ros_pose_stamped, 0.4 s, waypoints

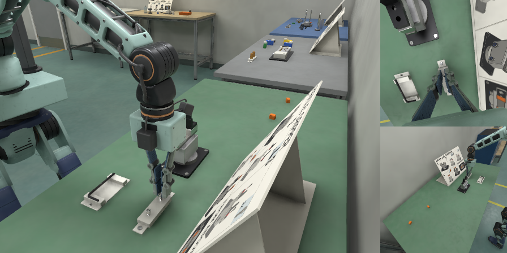R 660 40 45, -1 0 -100, 99 17 -1, 9. Base. Camera 995 -299 455, -53 70 -48, 80 60 0
pose: {position: {x: 0.6602, y: 0.0401, z: 0.0447}, orientation: {x: -0.644, y: -0.765, z: 0.003, w: 0.001}}
gripper: {position: 0.0090}
base: {forward: 0.0000, left: 0.0000, turn_left: 0.000}

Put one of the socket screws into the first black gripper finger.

pose: {position: {x: 0.6552, y: 0.0806, z: 0.1276}, orientation: {x: -0.606, y: -0.795, z: 0.001, w: -0.008}}
gripper: {position: 0.0069}
